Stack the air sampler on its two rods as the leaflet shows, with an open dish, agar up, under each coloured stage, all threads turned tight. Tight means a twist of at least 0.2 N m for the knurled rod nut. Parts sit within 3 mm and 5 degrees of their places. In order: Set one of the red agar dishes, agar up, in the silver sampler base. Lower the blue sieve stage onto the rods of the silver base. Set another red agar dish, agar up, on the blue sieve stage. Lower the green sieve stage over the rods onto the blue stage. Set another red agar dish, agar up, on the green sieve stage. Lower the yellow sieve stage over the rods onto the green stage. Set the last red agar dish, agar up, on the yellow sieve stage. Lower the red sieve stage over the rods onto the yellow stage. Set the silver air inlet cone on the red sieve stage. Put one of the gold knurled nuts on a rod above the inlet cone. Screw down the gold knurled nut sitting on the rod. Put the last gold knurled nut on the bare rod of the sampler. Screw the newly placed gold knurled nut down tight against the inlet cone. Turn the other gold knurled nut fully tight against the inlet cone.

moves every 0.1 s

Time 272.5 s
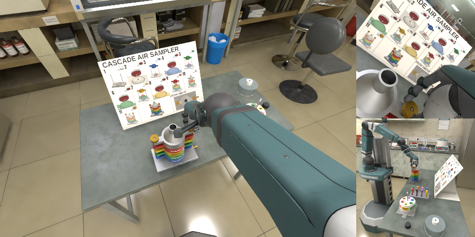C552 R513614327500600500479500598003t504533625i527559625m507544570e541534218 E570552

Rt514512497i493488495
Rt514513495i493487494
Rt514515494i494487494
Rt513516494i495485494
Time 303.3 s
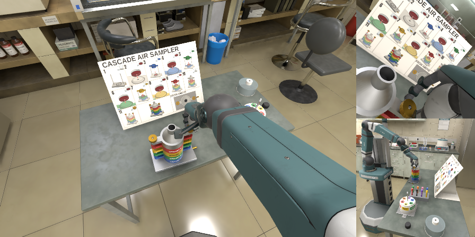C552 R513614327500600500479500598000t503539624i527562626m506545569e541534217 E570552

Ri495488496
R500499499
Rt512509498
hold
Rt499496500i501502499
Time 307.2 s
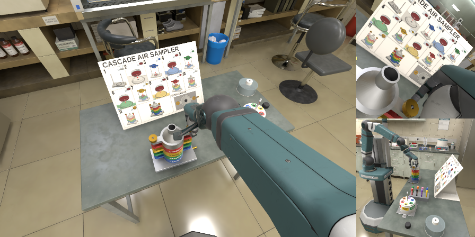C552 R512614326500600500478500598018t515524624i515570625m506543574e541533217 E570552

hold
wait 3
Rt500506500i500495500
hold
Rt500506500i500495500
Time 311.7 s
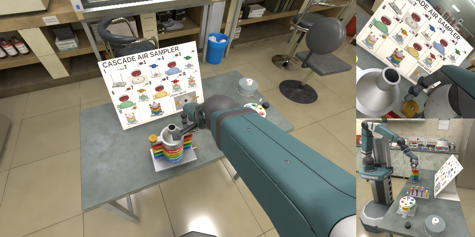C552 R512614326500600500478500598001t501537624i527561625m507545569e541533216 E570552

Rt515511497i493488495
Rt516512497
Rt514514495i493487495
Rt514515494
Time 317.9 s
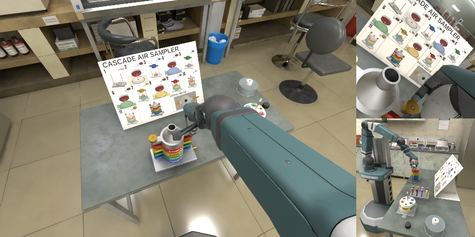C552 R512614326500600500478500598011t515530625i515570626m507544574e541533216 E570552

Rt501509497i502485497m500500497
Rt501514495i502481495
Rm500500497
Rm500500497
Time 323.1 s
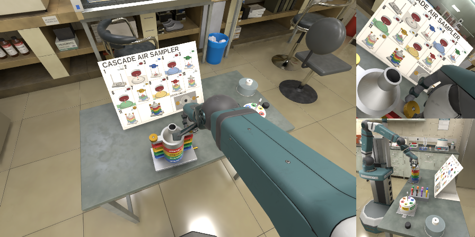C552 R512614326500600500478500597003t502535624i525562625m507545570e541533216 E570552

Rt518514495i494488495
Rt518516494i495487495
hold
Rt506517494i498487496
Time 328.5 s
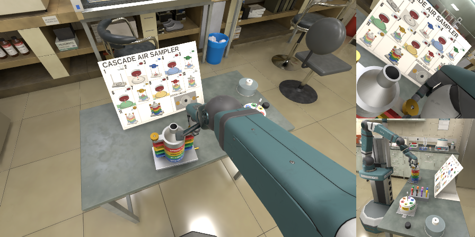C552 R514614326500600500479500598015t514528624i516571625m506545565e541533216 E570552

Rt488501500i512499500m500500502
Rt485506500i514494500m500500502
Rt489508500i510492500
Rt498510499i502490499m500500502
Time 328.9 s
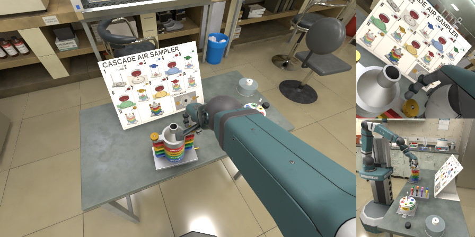C552 R514614326500600500479500598007t498533625i531565625m506545567e541533216 E570552

Rt508514498i495487497
Rt513516497i493484495
Rt514509499i494488496
Rm500500501
Rt513509498i493488496
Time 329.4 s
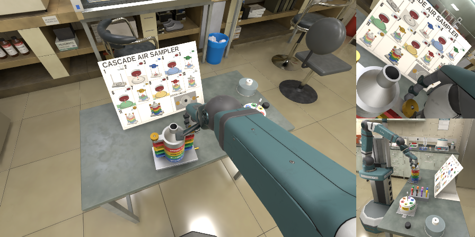C552 R514614326500600500479500598001t503538624i528562625m506545569e541533216 E570552

Rt514510497
Rt515511496i493488495
Rt516512495i493487495
Rt516513495i493486495
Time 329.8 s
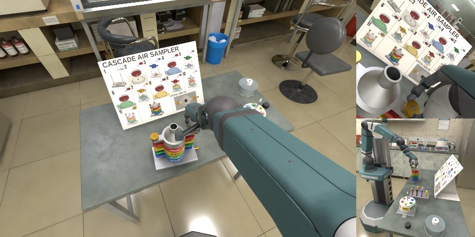C552 R514614326500600500479500598005t504535623i521565626m506545569e541533216 E570552

Rt516515495i494485495
Rt515515495
R500499498t511496501i497502500
Rt511493501i499505500
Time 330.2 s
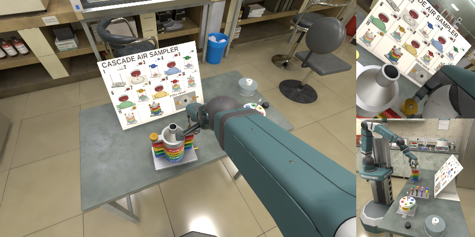C552 R514614326500600500479500598006t508534623i515567625m506545569e541533216 E570552

Rt509493501i499506500
Rt499496500i503503500
Rt490500500i510500500
Rt484505500i515495500
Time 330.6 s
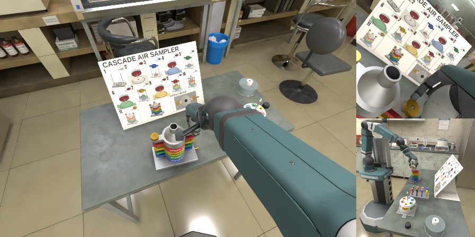C552 R514614325500600500479500598015t510528624i521571626m506545569e541533216 E570552

R501500500t485508500i514493500
Rt493509500i507491499
Rt504513499i498488498
Rt512516498i493484496
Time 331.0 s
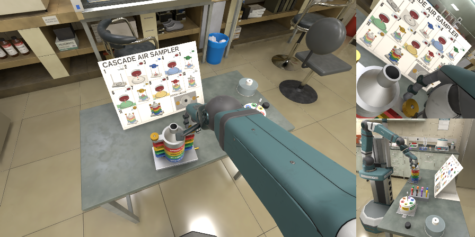C552 R514614326500600500479500598000t501538624i530562625m506545569e541533216 E570552

Rt514510499i492487497
Ri493488496
Rt513509498
Rt513510497i493488495
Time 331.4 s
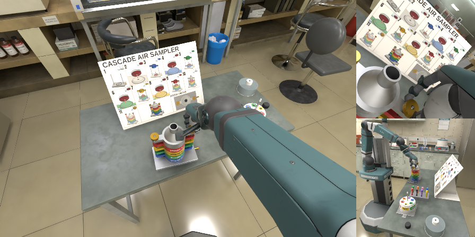C552 R514614326500600500479500598001t503537624i527563626m506545569e541533216 E570552

Rt515511496i493488495
Rt515512495i493487494
Rt516513495i494486495
Ri494485495
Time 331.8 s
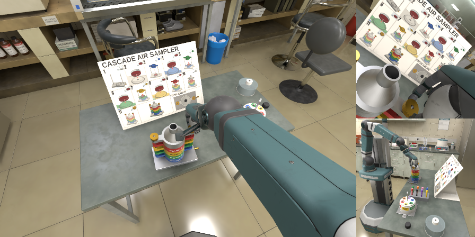C552 R514614326500600500479500598005t506536623i520566626m506545569e541533216 E570552

Rt515514495
R499499499t511496501i496501500
Rt511493501i499504500
Rt509492501i499506500
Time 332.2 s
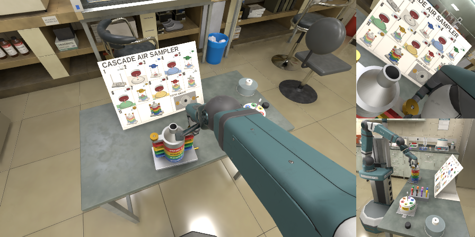C552 R514614326500600500479500598013t515530624i514570626m506545569e541533216 E570552

Rt502496500i501504500
R501499500t493499500i507501500
R501499500t485503500i513497500
Rt484507500i515493500
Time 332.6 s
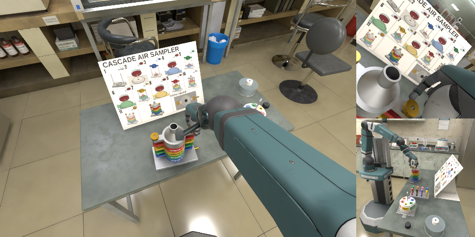C552 R514614326500600500479500598014t506529624i524570626m506545569e541533216 E570552

R501500500t489509500i510492500
Rt500511500i502490499
Rt509515498i494486496
Rt513516497i492484495
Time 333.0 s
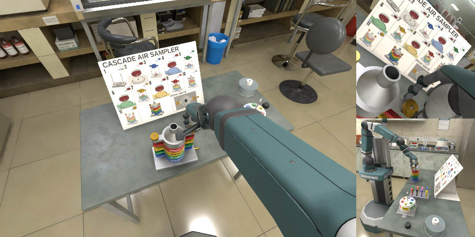C552 R514614326500600500479500598000t502539624i529562625m506545569e541533216 E570552

Rt513509499i493488497
Rt513509498i494488496
Rt513509498
Rt514510497i494488495
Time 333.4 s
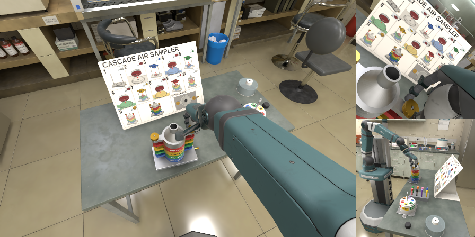C552 R514614326500600500479500598002t503537624i527563626m506545569e541533216 E570552

Rt514511496i493488495
Rt515512496
Rt515513495i494486495
Rt515514495
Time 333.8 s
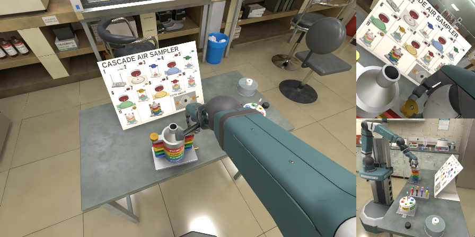C552 R514614326500600500479500598005t505536623i520566626m506545569e541533216 E570552

Rt514514495i497485495
R500499498t508495501i498503500
Rt508492501i499506500
Rt506493501i501505500
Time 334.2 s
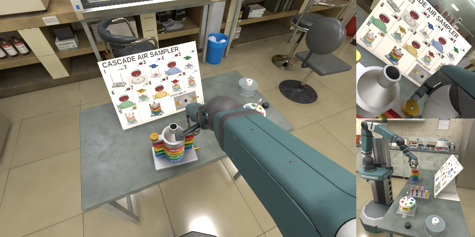C552 R514614326500600500479500598013t512529624i517571626m506545569e541533216 E570552

Rt498497501i505502500
Rt491501500i510498500
Rt487506500i512494500
Rt488507500i510493500
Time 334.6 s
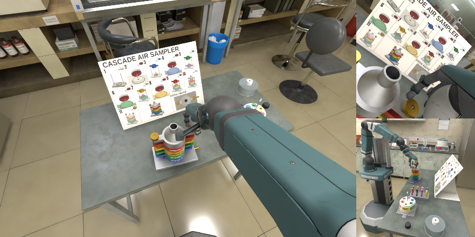C552 R514614325500600500479500598011t501530625i529568626m506545569e541533216 E570552

Rt497509500i503492499
Rt507513499i496488498
Rt513517498i492484496
Rt514510499i494488497
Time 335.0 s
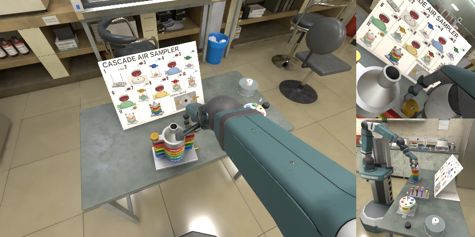C552 R514614326500600500479500598000t502538625i528562626m506545569e541533216 E570552

Ri494488496
hold
Rt512510498
R501500500i495488495
Rt513510497i494488495
hold
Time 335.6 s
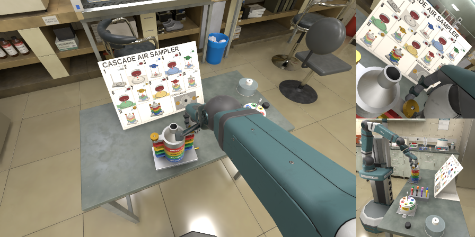C552 R514614326500600500479500598002t503537624i526563626m506545569e541533216 E570552

Rt514511497
Rt514512497i496488496
Rt503498500i499502500
Rt502495501i501504500
Rt501494501i502505500
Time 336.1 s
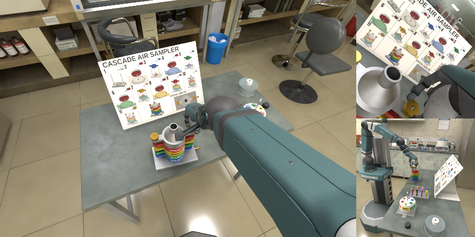C552 R514614326500600500479500598008t504532624i525567626m506545569e541533216 E570552

Rt499497500i503502499
Rt496500500i504500500
Rt494503500i505497500
Rt495504500i505496500
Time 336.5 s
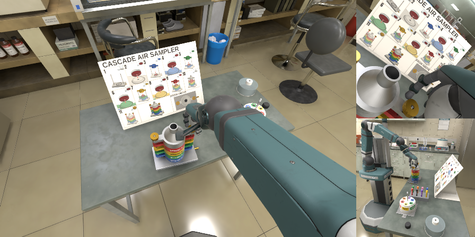C552 R514614326500600500479500598009t499532624i530567626m506545569e541533216 E570552

Rt499506500i502495500
Rt506510499i497491498
Rt511514498i492486496
Rt513515497i492484495
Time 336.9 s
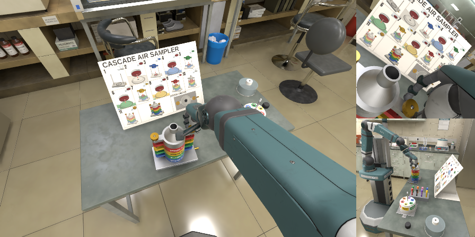C552 R514614326500600500479500598000t502539624i529562625m506545569e541533216 E570552

Rt513509499i494488497
hold
Ri494488496
Ri494488496
hold
Rt513510498i495488496
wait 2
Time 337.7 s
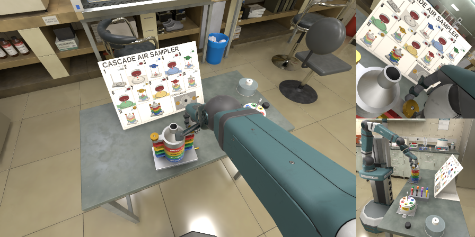C552 R514614326500600500479500598002t503537624i526563626m506545569e541533216 E570552

hold
Rt507511498i497490496
Rt501502499i500498498
Rt497496500i503504500
Rt499494500i501505500
Rt504493500i497506500
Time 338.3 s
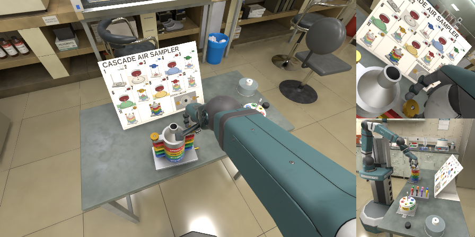C552 R514614326500600500479500598006t501534624i528566625m506545569e541533216 E570552

Rt509493500i491506500
Rt513495500i489505500
Rt499500500i501499500
Rt501498500i498498500m500499502
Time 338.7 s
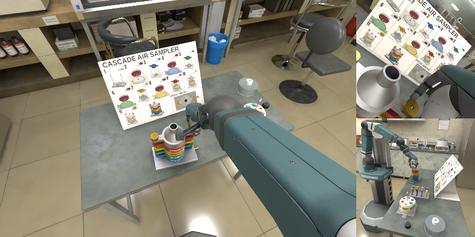C552 R514614326500600500479500598015t511528624i520572625m506545569e541533216 E570552

Rt504496500i496498500m500499505
Ri494500500
Rt505506500i496497500
Rt502505500i499496500
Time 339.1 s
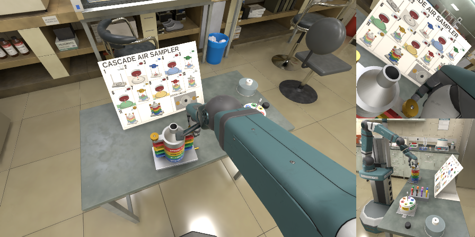C552 R514614326500600500479500598016t514526624i516570626m506544574e541533216 E570552

Ri499495500
Rt500504500i500500499
Rt500503499i500494498
Rt501508498i502489498m500500497
Rt501512496i502484496
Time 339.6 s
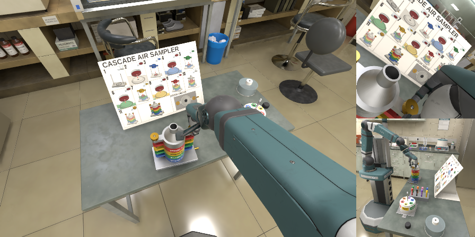C552 R514614326500600500479500598010t515531624i515568625m506544573e541533216 E570552

Rt501513496m500500497
Rt502514496i502484496m500500497
Rm500500497
Rm500500497
Ri502484495m500500497
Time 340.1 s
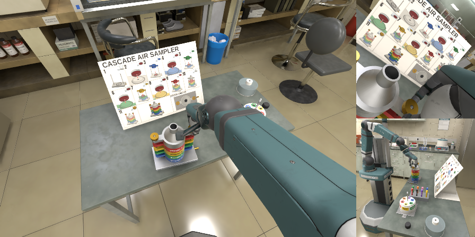C552 R514614326500600500479500598009t515531624i515567626m506544568e541533216 E570552

Rm500500497
hold
Rm500500497
hold
